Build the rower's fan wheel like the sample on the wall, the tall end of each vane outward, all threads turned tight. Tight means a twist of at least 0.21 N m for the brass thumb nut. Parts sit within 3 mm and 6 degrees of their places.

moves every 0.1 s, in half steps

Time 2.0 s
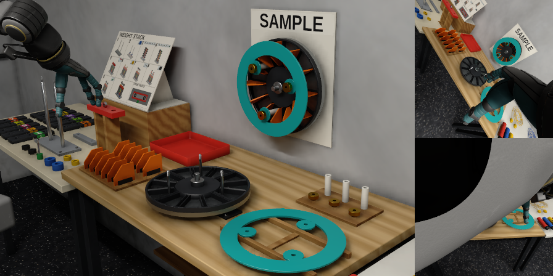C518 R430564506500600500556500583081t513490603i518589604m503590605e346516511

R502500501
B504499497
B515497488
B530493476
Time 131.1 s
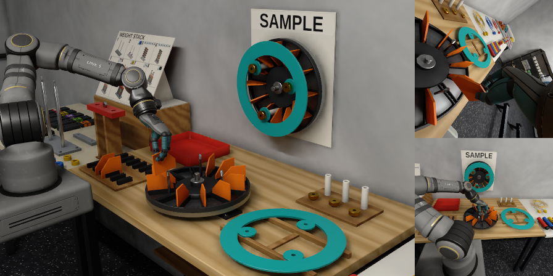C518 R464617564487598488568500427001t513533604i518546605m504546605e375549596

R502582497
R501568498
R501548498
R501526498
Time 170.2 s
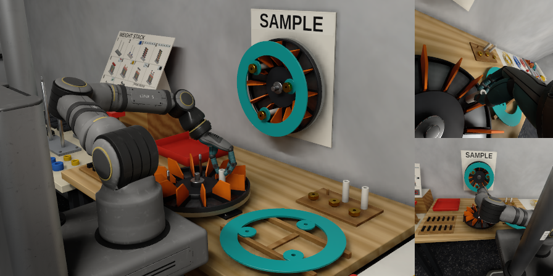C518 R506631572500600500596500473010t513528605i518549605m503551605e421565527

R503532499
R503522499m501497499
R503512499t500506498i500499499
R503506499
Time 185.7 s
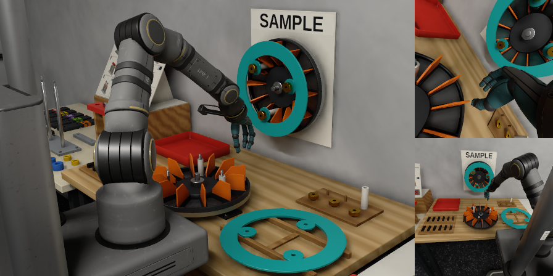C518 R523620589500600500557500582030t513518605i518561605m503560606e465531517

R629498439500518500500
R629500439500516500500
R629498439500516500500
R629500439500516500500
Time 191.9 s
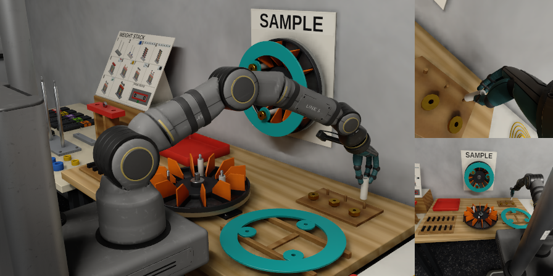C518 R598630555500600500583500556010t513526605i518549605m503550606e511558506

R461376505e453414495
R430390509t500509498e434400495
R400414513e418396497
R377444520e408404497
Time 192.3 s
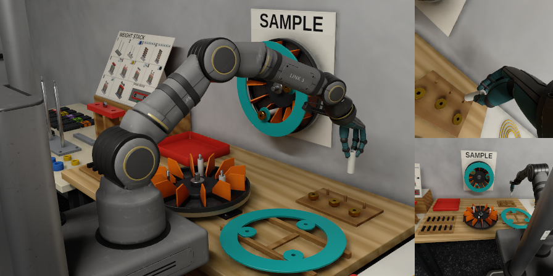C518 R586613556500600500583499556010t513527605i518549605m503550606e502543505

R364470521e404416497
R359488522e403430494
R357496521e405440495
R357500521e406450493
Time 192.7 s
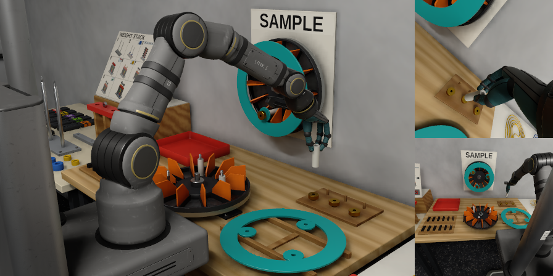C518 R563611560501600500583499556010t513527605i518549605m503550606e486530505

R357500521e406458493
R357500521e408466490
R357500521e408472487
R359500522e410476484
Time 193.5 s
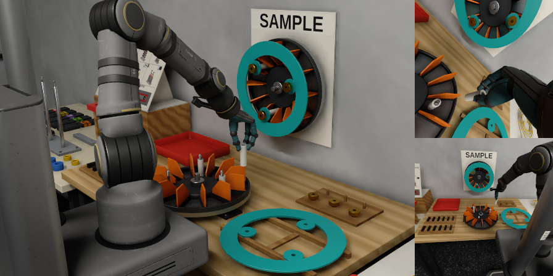C518 R517611567500600500583500556010t513527605i518549605m503550606e457521500

R356500523
R358500524
R358500524
R358498524
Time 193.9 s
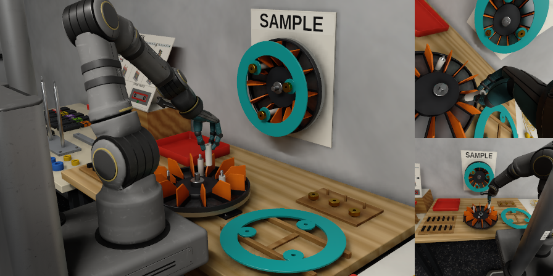C518 R497611570500600500583500556010t513527605i518549605m503550606e445521496

R359498522
R370500520
R386504516
R416510512
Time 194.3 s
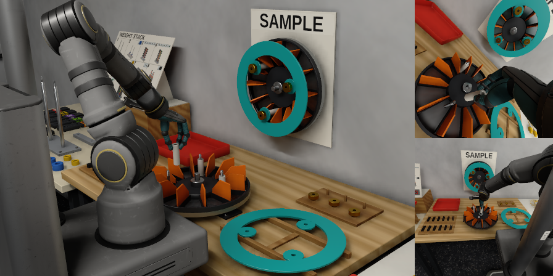C518 R473611574500600500583499556010t513527605i518549605m503550606e435523493

R450516508
R479518503
R494514501
hold
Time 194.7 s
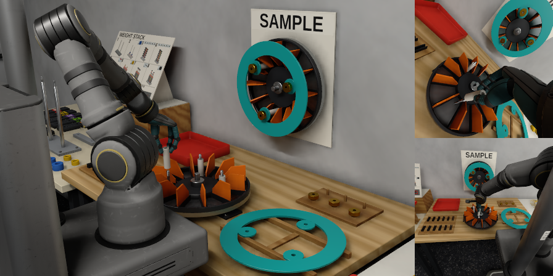C518 R468614575500600500583500556010t513527605i518549605m503550606e432524493

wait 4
R504498498
R506498499
hold
hold
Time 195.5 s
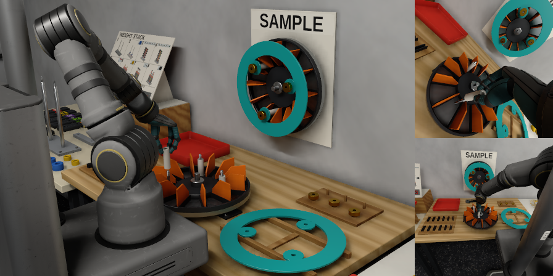C518 R468614575500600500583500556010t513527605i518549605m503550606e432524493

hold
R504502498
R505506496
R506512494
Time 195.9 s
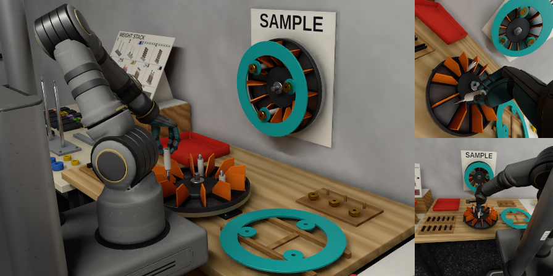C518 R468614575500600500583500556010t513527605i518549605m503550606e432524494

R505516496e502502508
R503522499e501504513
R502530501e500508519
R502542504e491514528
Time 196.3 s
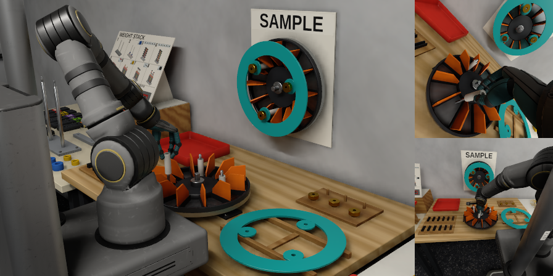C518 R468618575500600500583500556010t513527605i518549605m503550606e432525495

R502554504e484522535
R502562504
R503564502
R502556501
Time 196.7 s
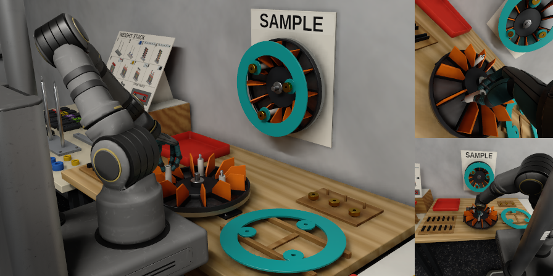C518 R468628575500600500583500556010t513527605i518549605m503550606e429529501

R503546499
R503532499
R503522499
R503512499
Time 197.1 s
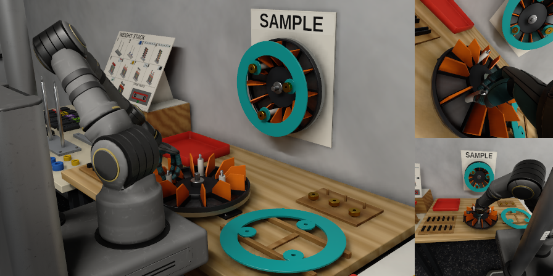C518 R468634575500600500583500556010t513527605i518549605m503550606e426533505

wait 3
Rt499507498i500497499m500496498
Rt500502500i500499500m500499500
R503498499t500499500i500501500m500501500
Rt500499500i500501500m500501500
Rt500498500i500502500m500502500
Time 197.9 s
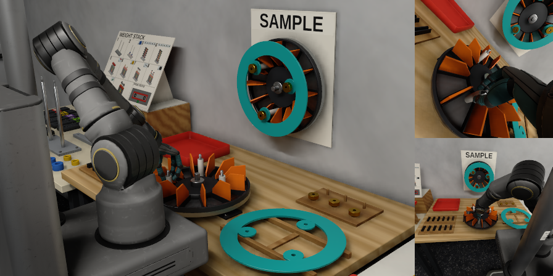C518 R468634575500600500583500556013t513525605i518550605m503551607e426533506

Rt500498500i500503500m500503500
Rt500495500i500506500m500507500
Rt500491499i500511500m500511499
Rt500487499i500515500m500514499
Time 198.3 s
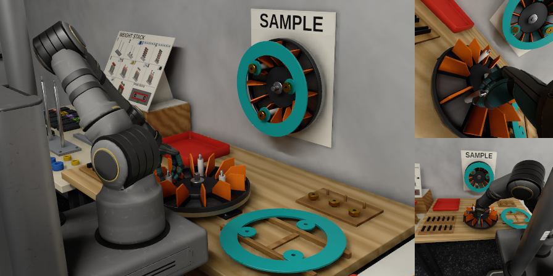C518 R468634575500600500583500556024t513520605i518556605m503557606e426533506

Rt500484499i500517500m500516499
Rt500483500i500518500m500517500
Rt500483500i500518500m500518500
Rt500483499i499515500m500518500
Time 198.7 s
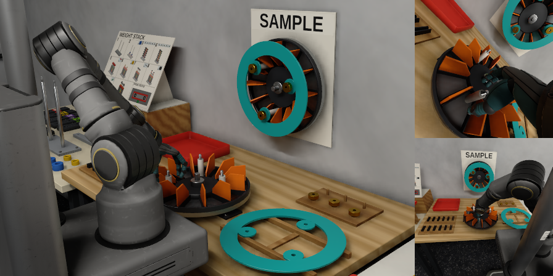C518 R468634575500600500583500556065t513500605i518578606m503578606e426533506

Ri499509499
Ri500505498
hold
hold
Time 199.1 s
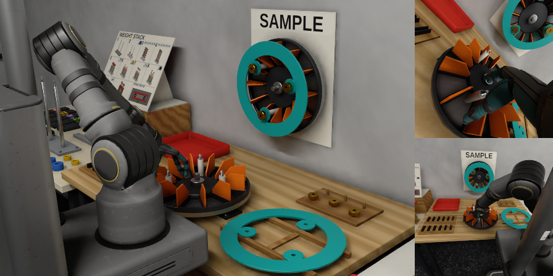C518 R468634575500600500583500556081t513490603i518587605m503590606e426533506

hold
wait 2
R503496499
R503482499
R504462498
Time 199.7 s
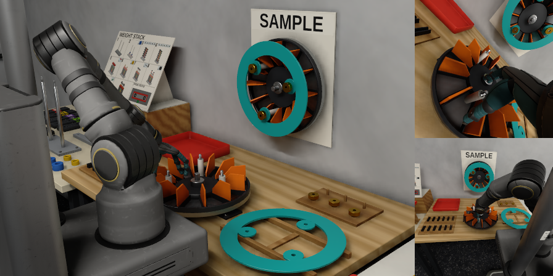C518 R468633575500600500583500556081t513489603i518586605m503590606e426533505

R515430495500494500500
R534414489500488500500
R569426476499480502500
R601458463499474502500
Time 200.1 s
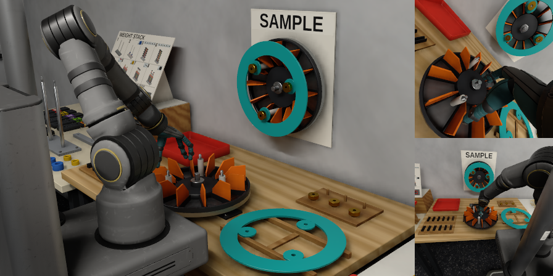C518 R474621573500600500578500562081t513489603i518586605m503590606e433525498

R624484457497470501500
R630498456497468501500
R612498461500472500500
R589500467500478500500
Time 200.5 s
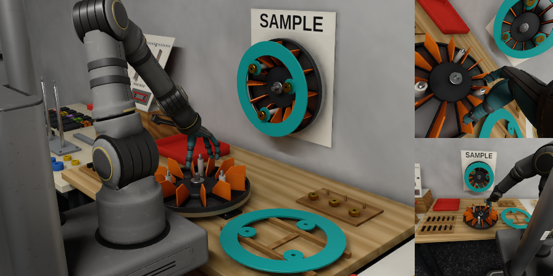C518 R494620566499600499567501575081t513489603i518586605m503590606e450520495

R568498473500482500500
R563500474500484500500i500503499
R557500475500486500500
R551498474500488500500
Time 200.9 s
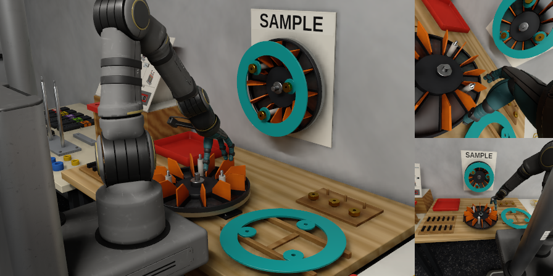C518 R504620562499600499559501580081t513489603i518587605m503590606e460518493

R543498475500490500500
R540498476500490500500
R538498475500490500500
R538500475499490502500
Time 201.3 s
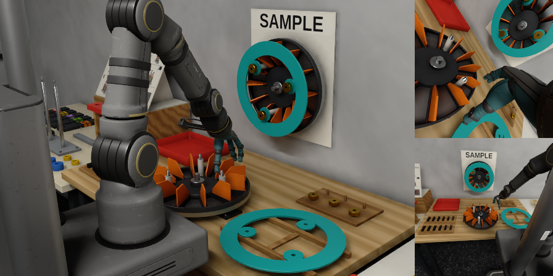C518 R510620558500600499555501584081t513489603i518588605m503590606e467518489

R538500475499490502500
R539500470499488502500e538502472
R542498465500486500500e535502465
R544498459502486501500e534504463
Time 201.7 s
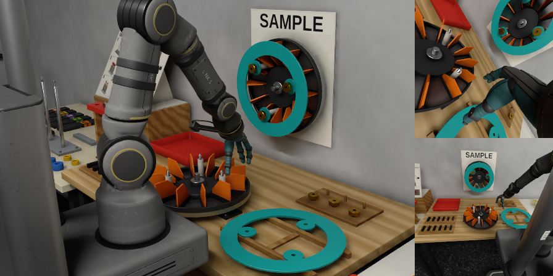C518 R516620553499600498549502587081t513489603i518588605m503590606e473518484

R546498456502484501500
R549500444500482500500
R559500421500476500500
R564498399500472500500
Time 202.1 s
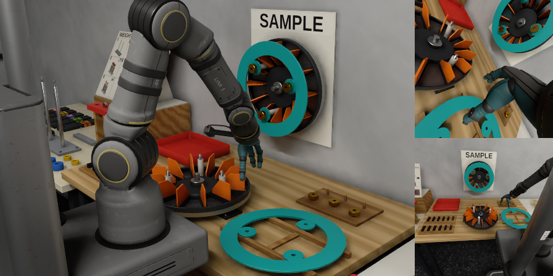C518 R522620546499600498541502591081t513489603i518588605m503590606e479519477

R566498381500468500500
R558498371500466500500
R550500365497466501500
R544502364497466501500
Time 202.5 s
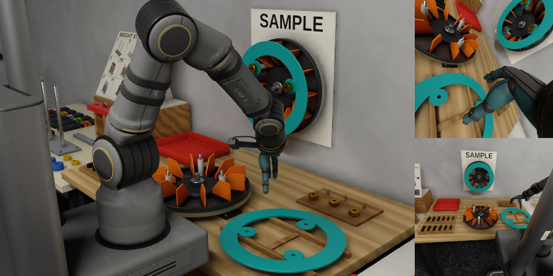C518 R533620523499600498521502598081t513489603i518588605m503590606e483522463

R540508366497468501500
R537520367497468501500
R534536372497468501500
R531556384497466501500
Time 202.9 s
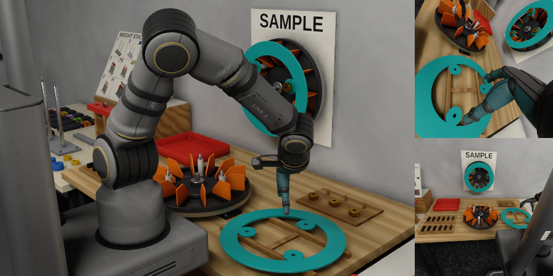C518 R539623502500600497503503600081t513489603i518588605m503590606e485526453

R527580405497466501500
R521596432497470501500
R511598462497478501500
R504584483498486499500
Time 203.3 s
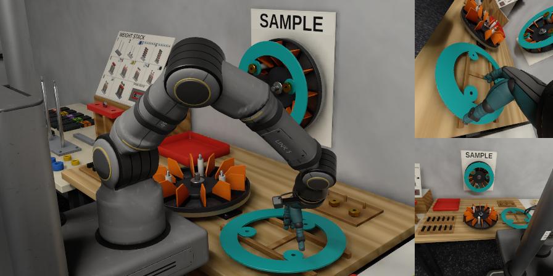C518 R542638491500600496486504599081t513489603i518588605m503590606e495537444

R501560496498492499500
R500538500
hold
R502506501
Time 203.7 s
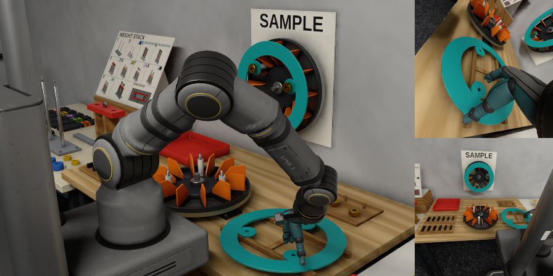C518 R542645490501600496484504599081t513489603i518588605m503590606e499542442

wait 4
R499500502
hold
hold
hold
R499508502
R499518502
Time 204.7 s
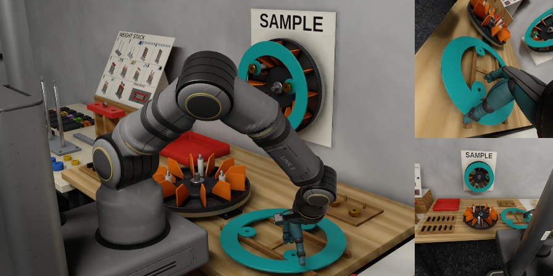C518 R542645490501600496484504599081t513489603i518588605m503590606e499542442

R496528502
R497534501
R500530500500502500500
R500522500
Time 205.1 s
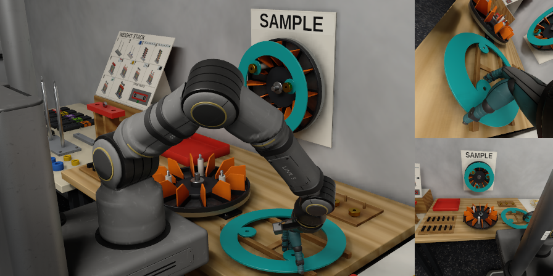C518 R541650490501600496484504599081t513489603i518588605m503590606e501545441

R502512501
hold
hold
hold
Rt500508502i500497501m500497500
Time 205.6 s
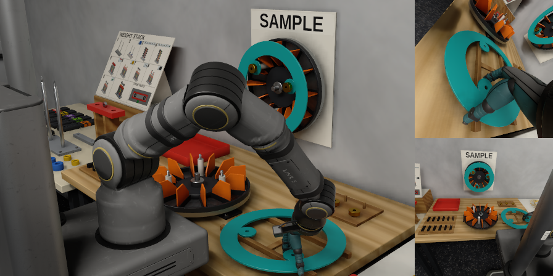C518 R542651490501600496485504599081t513489603i518588605m503590606e502546441

Rt500510502i500495501m500495500
hold
Rt499501500i500501499m500496499
R500500500i500503499m500496499
Rt500506501i500501500m501500500
Rt500518503i500493502m500497501
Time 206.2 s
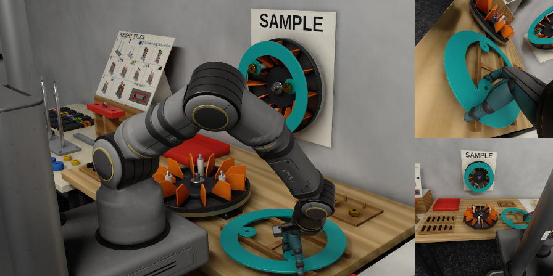C518 R541651490501600496485504599079t513493604i518585606m503585605e502546441

Rt501529502i499485503m500493501
Rt501530501i499482503m500489501
R502490501t501529500
R502478501
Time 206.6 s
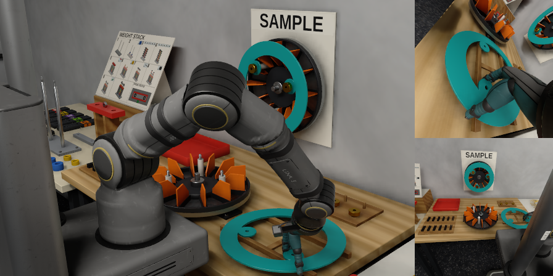C518 R541651490501600496485504599075t513497605i518583606m502585606e502546441

R502454501
R500430500
R500406500
R500390500
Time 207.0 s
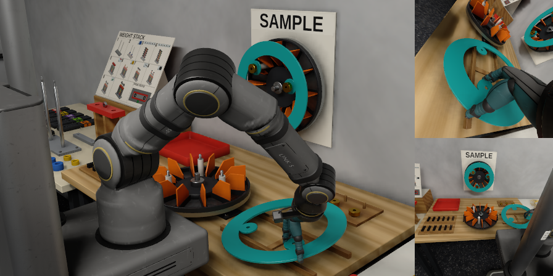C518 R542642490501600495485505599074t513497605i519583606m501586606e497539443

R499390502
R499402502i497485502m503488500
R499434502
hold
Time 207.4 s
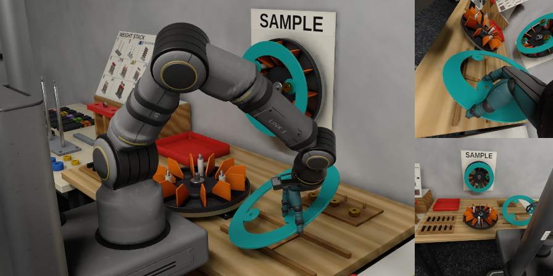C518 R541625490501600495485505599073t513498605i519581607m501586606e489531447

R502488501
Ri497490501m504483500
hold
Ri498495500m503481500
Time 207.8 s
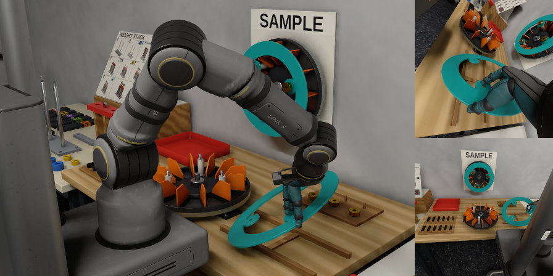C518 R541624491501600496485504599048t514514606i517570608m504579606e488530447

R502504501501500503500t501518496i500492499m500490499
R503508499502500508500t501520492i501482494m499486498
R503510499501500513500t499501500i501514497m499496500
R503508499i501515498m499495500
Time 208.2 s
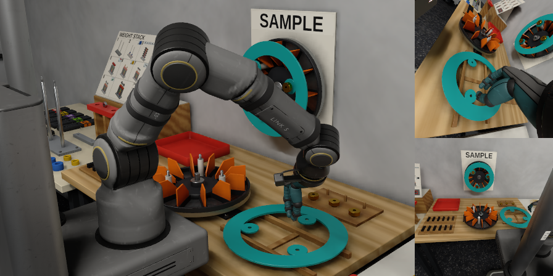C518 R541625491497600497485503599014t514535601i517560606m504563605e490532447

Rt499492503i501510500m500496501
Rt499499501
Rt500503500i500495500m500495500
Ri500495500m500495500
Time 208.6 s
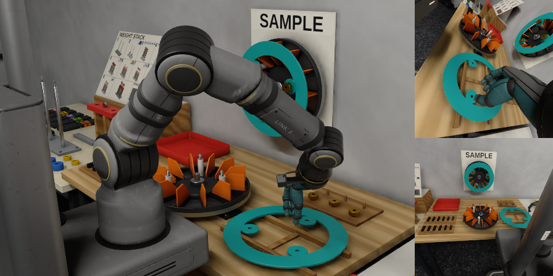C518 R542625490495600496485503599023t513529604i518570605m504559605e491532446

Rt500503500i500495500m500495500
Rt500503500i500495500m500495500
Ri500495500m500495500
Rt500503500i500495500m500495500
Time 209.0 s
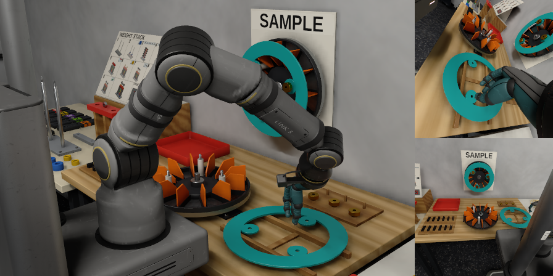C518 R542625490495600497485503599014t513532604i518564605m504553605e491532446

Rt500503500i500494500m500495500
Rt500503500i500495500m500494500
Rt500503500i500494500m500494500
Ri500494500m500494500
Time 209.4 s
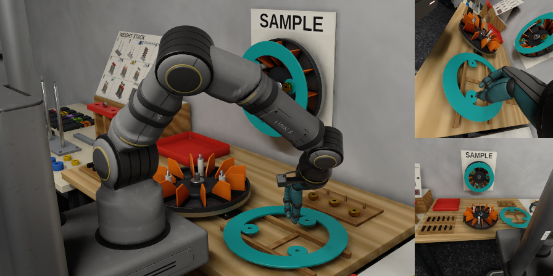C518 R542625490495600497485503599004t513535604i518557606m504547606e491532446

R501500503t499494500i500494500m500505500
R507500514500506500500t499486500i500501500m500512500
R512500532501514498500t500481500i500509500m500514499
R524498561501526498500t500480500i500515500m500515500
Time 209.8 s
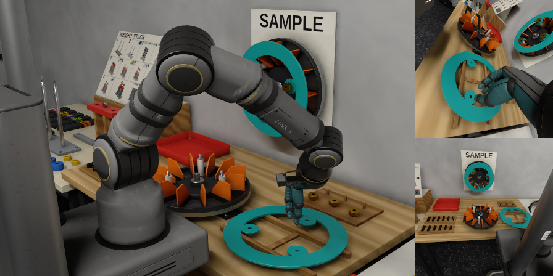C518 R542625492495600497487503599018t513525605i518556606m504555605e492532447

R535498585504538498500t500480500i500517500m500517500
R542498604504546498500t500481500i500518500m500519501
R545500611504550498500t500481500i500518500m500521500
R545500613502550497500t500482498i500514499m500519499
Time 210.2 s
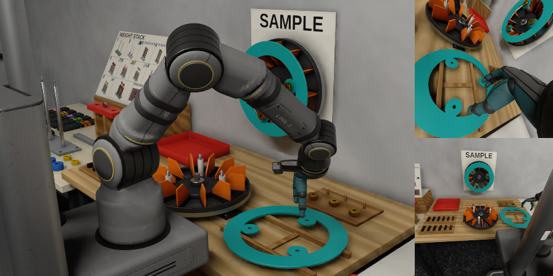C518 R548625507495600499510501599064t513501605i518579606m503577606e495532452

R545500613503550495500i500510498m500513499
R545500613503550495500
R545500613503550495500
R543504610503550495500
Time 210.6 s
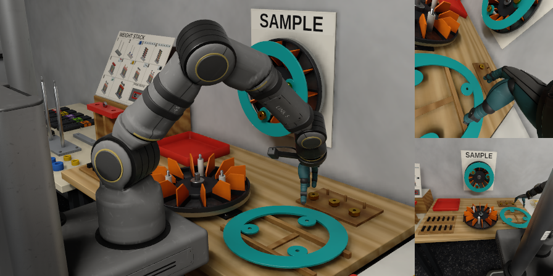C518 R555626525497600501537500593081t513490603i518587605m503590605e499532463

R540514600502550494500
R528544571502550494500
R515574539502548494500
R507590512501544496500
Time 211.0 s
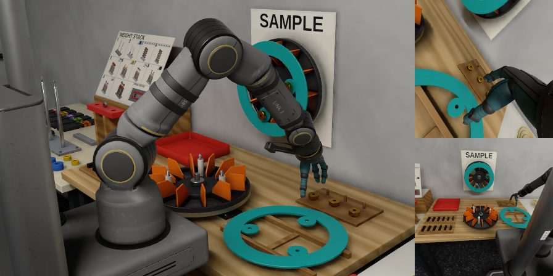C518 R561631539500600503561497579081t512489603i518587605m503590605e503533476

R502586501501536496500
R501564498499526497500
R498542499499518497500
R498522499
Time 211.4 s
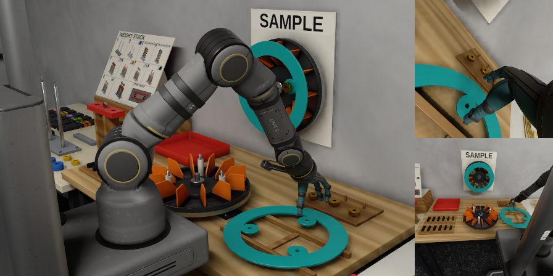C518 R561643539502600503574496567081t512489603i518588605m503590605e507538481

hold
hold
hold
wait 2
R502508497
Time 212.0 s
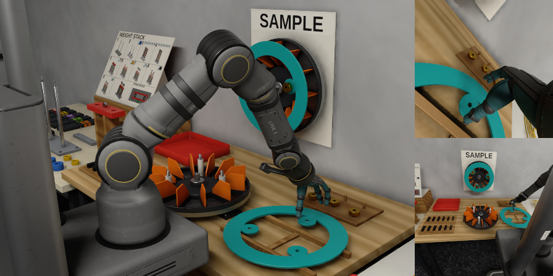C518 R561644539503600503575496566081t512489603i518588605m503590605e507538482

R502516497500502500500
R502524497
R501526498
R503524499
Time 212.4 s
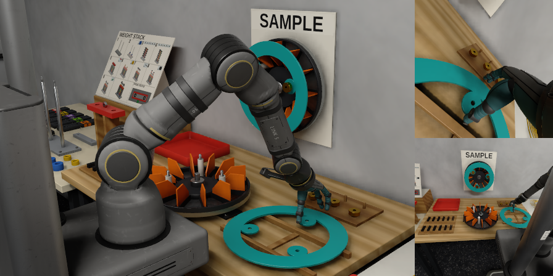C518 R561648539503600502576496565081t512489603i518588605m503590605e509540481

R503520499
R503516502
R503514502
R503510502
